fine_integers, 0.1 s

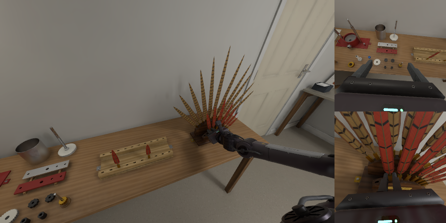R 578 -485 90, 86 -18 -47, -1 -94 35, 11. L 387 417 327, 71 0 -71, 0 -100 0, 100. Base. Head -20 35. Camera 136 -31 646, 77 -28 -58, -34 -94 0
57824,-48480,8954,24472,2403,14031,1106,38714,41729,32686,29003,54,12061,10033,0,0,0,-3485,6174

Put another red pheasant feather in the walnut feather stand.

57769,-48448,8652,24526,2453,14014,2639,38691,41758,32680,28995,60,12057,10033,-2,-4,2,-3483,6174
